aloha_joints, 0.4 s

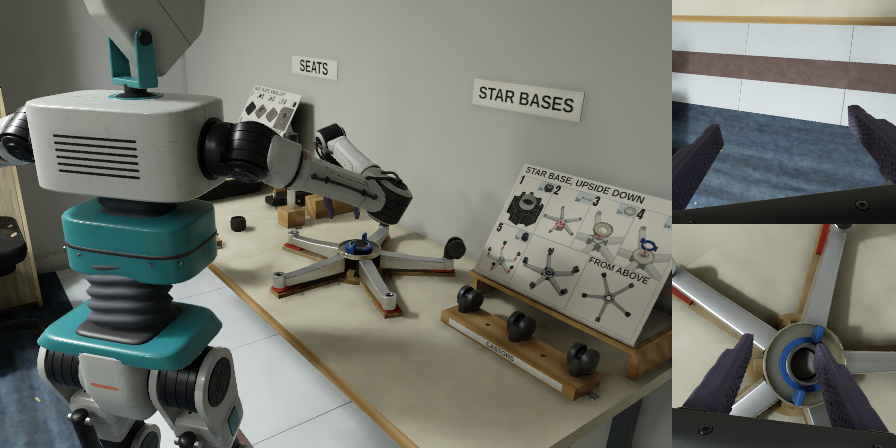R joints 50 50 -47 106 -130 89 37, 552 -295 171, 42 -4 -91, 5 -100 7, 62. L joints 37 67 -44 139 53 -91 -147, 399 279 170, 40 4 -92, -41 -89 -22, 128. Torso joints 391. Base. Camera -876 -650 692, 90 24 -35, 26 -97 1
[0.645, 1.172, -0.765, 2.421, 0.922, -1.592, -2.563, 1.00, 0.873, 0.879, -0.820, 1.850, -2.265, 1.545, 0.645, 0.49, 0.391, 0.000, 0.000, 0.000]

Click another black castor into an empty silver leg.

[0.645, 1.172, -0.765, 2.423, 0.921, -1.594, -2.563, 1.00, 0.825, 0.982, -0.787, 1.878, -2.202, 1.497, 0.578, 0.49, 0.391, 0.000, 0.000, 0.000]
